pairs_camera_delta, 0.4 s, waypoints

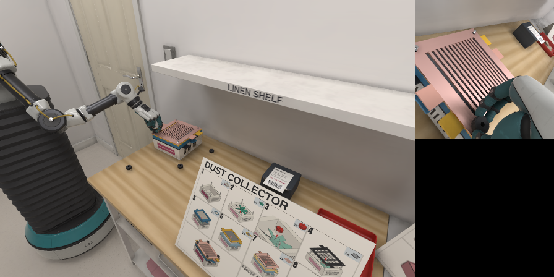R -267 -47 1035, 2 83 56, 96 14 -23, 16, tips 15 34 123, 24 64 125, 7 65 125, -10 43 56, -22 42 51. Base. Camera 647, -1 -83 -55

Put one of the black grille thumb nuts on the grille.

position x=+1 y=+1 z=+1 rotation rx=+0.3 ry=+43.4 rz=+29.4 grip=-15 thumb thumb_x=+1 thumb_y=+21 thumb_z=-9 index index_x=-1 index_y=-9 index_z=-2 middle middle_x=-1 middle_y=-12 middle_z=-4 ring ring_x=+0 ring_y=+0 ring_z=+0 little little_x=+0 little_y=+0 little_z=+0 | base forward=+0 left=+0 turn_left=+0.0
